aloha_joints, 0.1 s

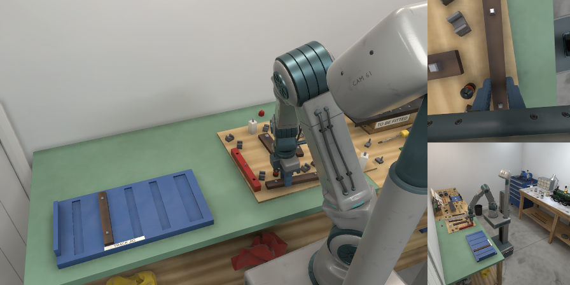R joints -40 24 -49 135 20 30 74, 401 -52 38, -2 -14 -99, -99 16 -1, 23. Torso joints 508. Camera -251 472 846, 72 -30 -63, -40 -92 -1
[-0.691, 0.421, -0.858, 2.358, 0.355, 0.525, 1.298, 0.21, 0.508]

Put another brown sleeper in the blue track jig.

[-0.825, 0.359, -0.933, 2.342, 0.262, 0.594, 1.373, 0.00, 0.508]
